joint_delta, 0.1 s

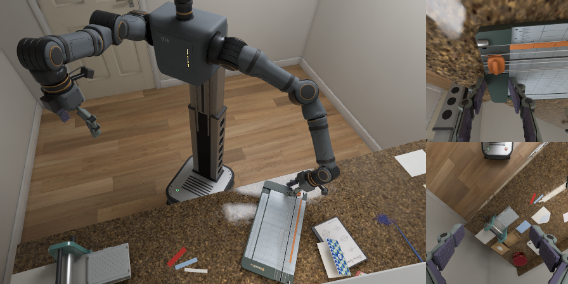R joints 111 -21 4 8 -113 23, 605 10 553, 0 0 -100, 0 100 0, 106. L joints -40 69 54 124 -68 35, 173 593 33, 5 -46 -89, 100 9 0, 42. Torso joints 931. Camera 865 566 1101, -56 -30 -78, -48 88 1

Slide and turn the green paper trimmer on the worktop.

R495501507498497500500 L576475451392433432490
